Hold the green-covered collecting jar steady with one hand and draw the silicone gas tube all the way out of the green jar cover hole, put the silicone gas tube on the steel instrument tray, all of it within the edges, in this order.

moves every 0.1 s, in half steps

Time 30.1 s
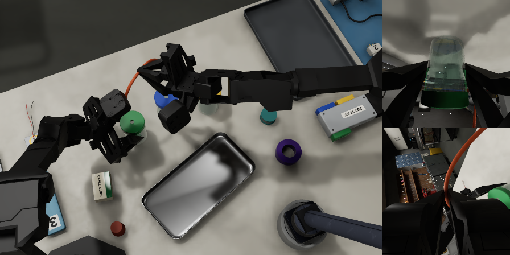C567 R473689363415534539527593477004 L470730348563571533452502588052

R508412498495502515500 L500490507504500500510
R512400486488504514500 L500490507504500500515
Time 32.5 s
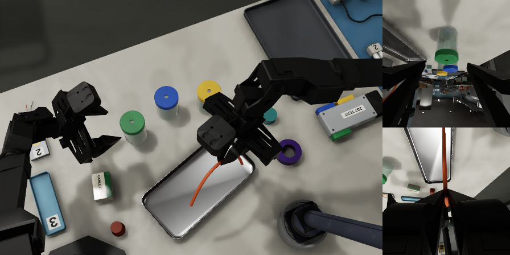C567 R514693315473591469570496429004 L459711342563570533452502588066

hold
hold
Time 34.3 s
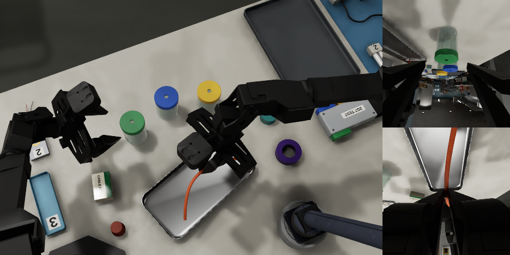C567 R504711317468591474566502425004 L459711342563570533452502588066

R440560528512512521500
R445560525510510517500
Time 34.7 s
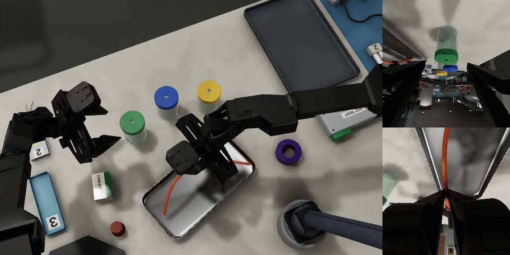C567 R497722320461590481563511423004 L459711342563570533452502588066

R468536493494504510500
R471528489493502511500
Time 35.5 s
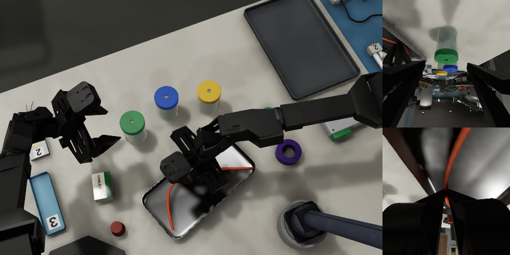C567 R493737319458589480561511421004 L459711342563570533452502588066

R490474499
R490474499499500505510
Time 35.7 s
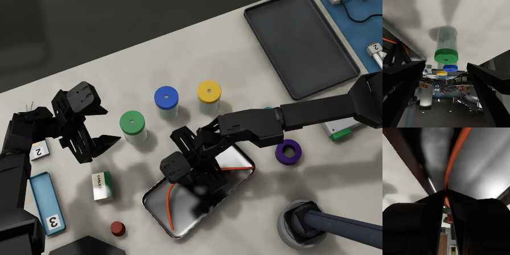C567 R493737319458589480561511421004 L459711342563570533452502588066

hold
hold
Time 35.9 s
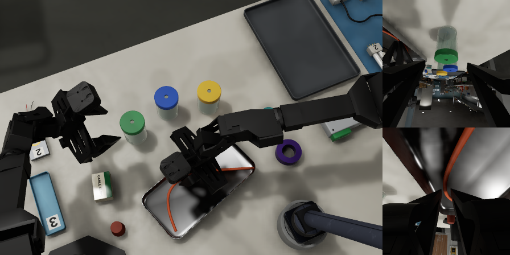C567 R493737319459589480561510421014 L459711342563570533452502588066

hold
R490470499500500507506
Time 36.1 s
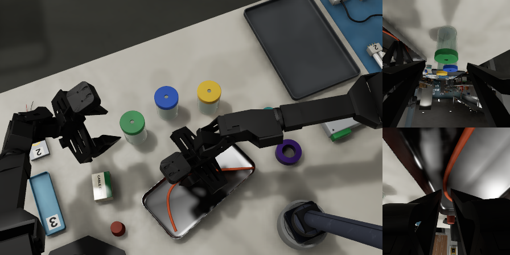C567 R493737319459589480561510421018 L459711342563570533452502588066

hold
R490468499
R490456499499500510500
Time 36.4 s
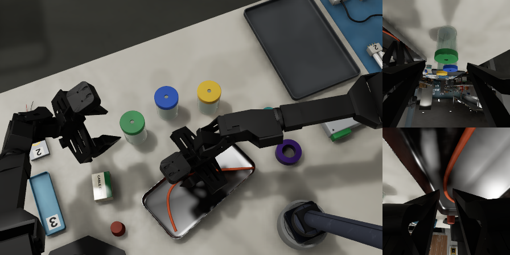C567 R493737319459589480561511421020 L459711342563570533452502588066

R488440500497500511500
R487414498497500515500
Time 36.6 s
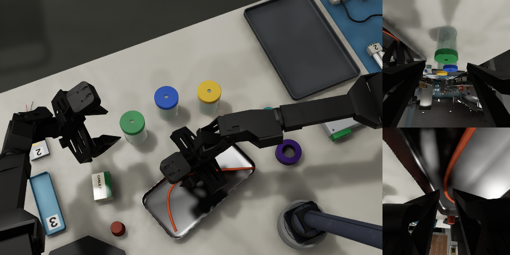C567 R493737319459589480561511421020 L459711342563570533452502588066

R486382499495500519500
R488358500496500521500
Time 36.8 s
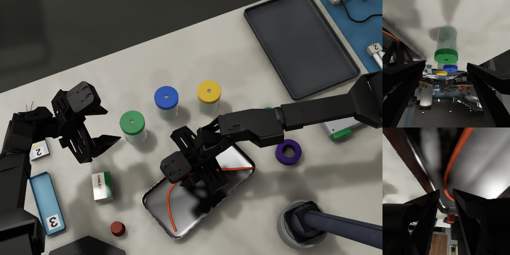C567 R493735319458588480561511421020 L459711342563570533452502588066

R497346502496500521500
R512342512
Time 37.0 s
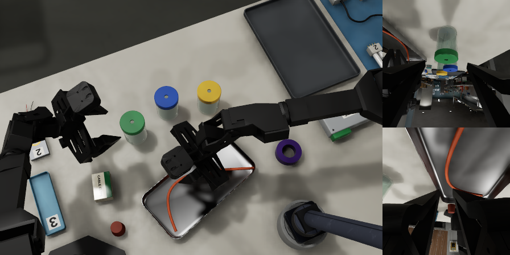C567 R493728319455587479560512421020 L459711342563570533452502588066

R527338522498498513500
R545342536501498506500
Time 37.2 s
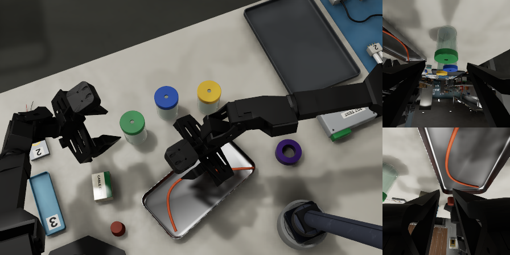C567 R495720319454586478561513421020 L459711342563570533452502588066

R558354552502500503500
R560378555503504501500
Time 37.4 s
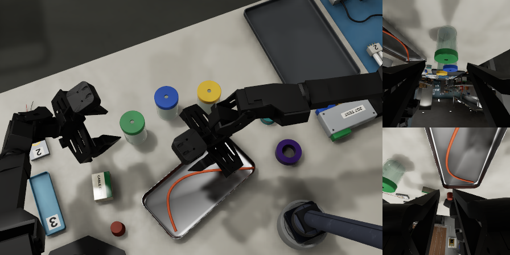C567 R499712322455587479561513422020 L459711342563570533452502588066

R552400549503504501500
R534424531
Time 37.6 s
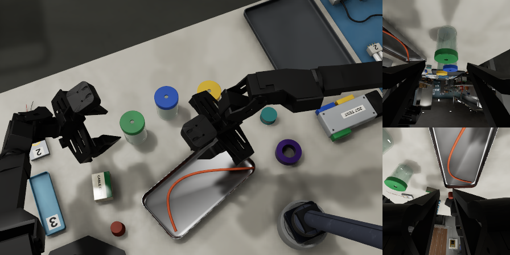C567 R502708325456588480561512422020 L459711342563570533452502588066

hold
hold
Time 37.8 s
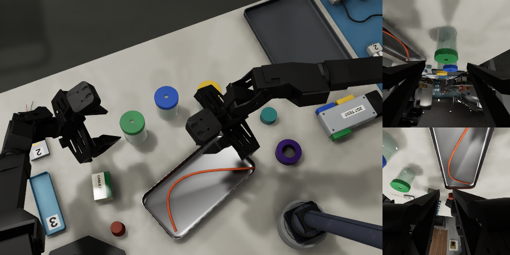C567 R505705327458589481561512421020 L459711342563570533452502588066

hold
hold
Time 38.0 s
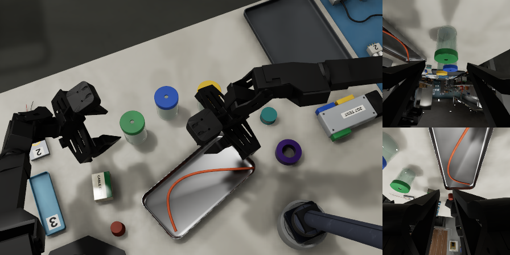C567 R506705327458589481561511421020 L459711342563570533452502588066

hold
hold
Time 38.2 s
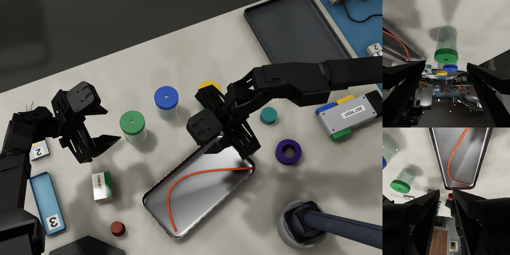C567 R506705327458589481561511421020 L459711342563570533452502588066

hold
hold
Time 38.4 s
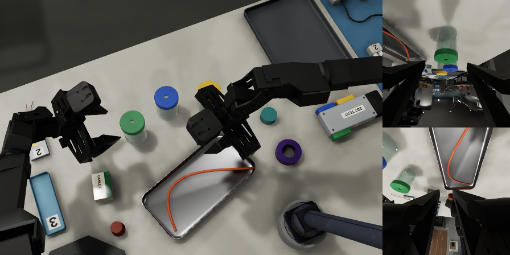C567 R506705327458589481561511421020 L459711342563570533452502588066

hold
hold
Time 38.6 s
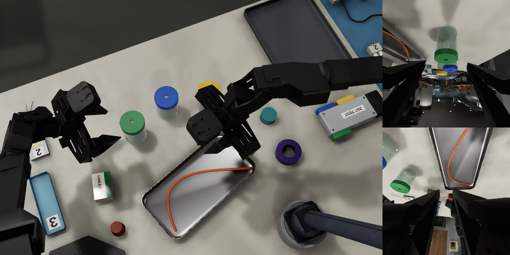C567 R506705327458589481561511421020 L459711342563570533452502588066

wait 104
R498452504
hold
hold
hold
hold
hold
hold
hold
hold
hold
hold
hold
hold
hold
hold
hold
hold
hold
hold
hold
hold
hold
hold
hold
hold
hold
hold
hold
hold
hold
hold
hold
hold
hold
hold
hold
hold
hold
hold
done
